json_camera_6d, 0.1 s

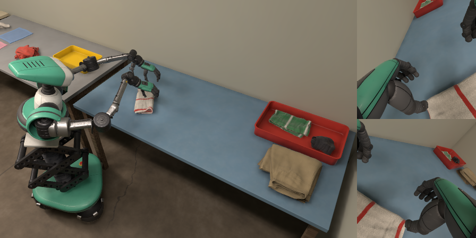R -184 -159 1874, 13 64 75, 99 -14 -4, 58, tips 15 10 124, 21 83 125, 4 83 125, -13 84 122, -28 85 109. L -185 -274 2002, 13 79 60, -99 7 12, 58, tips 15 -10 125, 21 -83 126, 4 -83 125, -12 -84 122, -28 -86 109. Base. Camera 1296, -3 -73 -68
{"right": {"position": [-0.184, -0.159, 1.874], "rotation": [-0.082, -0.751, 0.655, 0.989, -0.144, -0.042], "gripper": 0.058, "thumb": [0.015, 0.010, 0.124], "index": [0.021, 0.083, 0.125], "middle": [0.004, 0.083, 0.125], "ring": [-0.013, 0.084, 0.122], "little": [-0.028, 0.085, 0.109]}, "left": {"position": [-0.185, -0.274, 2.002], "rotation": [-0.047, 0.611, -0.791, -0.991, 0.072, 0.115], "gripper": 0.058, "thumb": [0.015, -0.010, 0.125], "index": [0.021, -0.083, 0.126], "middle": [0.004, -0.083, 0.125], "ring": [-0.012, -0.084, 0.122], "little": [-0.028, -0.086, 0.109]}, "base": [0.000, 0.000, 0.000]}

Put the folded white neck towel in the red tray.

{"right": {"position": [-0.184, -0.159, 1.874], "rotation": [-0.082, -0.751, 0.655, 0.989, -0.144, -0.042], "gripper": 0.058, "thumb": [0.015, 0.010, 0.124], "index": [0.021, 0.083, 0.125], "middle": [0.004, 0.084, 0.125], "ring": [-0.013, 0.084, 0.122], "little": [-0.028, 0.086, 0.109]}, "left": {"position": [-0.185, -0.274, 2.002], "rotation": [-0.047, 0.611, -0.790, -0.991, 0.073, 0.115], "gripper": 0.058, "thumb": [0.015, -0.010, 0.125], "index": [0.021, -0.083, 0.126], "middle": [0.004, -0.083, 0.126], "ring": [-0.012, -0.084, 0.122], "little": [-0.028, -0.086, 0.109]}, "base": [-0.002, 0.006, -0.004]}
